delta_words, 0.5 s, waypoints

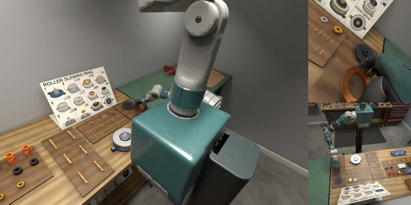R -18 691 891, -1 100 1, -76 -1 65, 82, tips 15 1 125, 22 97 125, 4 99 125, -12 91 122, -28 94 107. Base. Camera 757, 6 57 82, 99 -11 0

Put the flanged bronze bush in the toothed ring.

R left 36 up 31 near 119 tipaway 0 close 55t501537497i499478501m501487500r500499500l500501500 B500500500
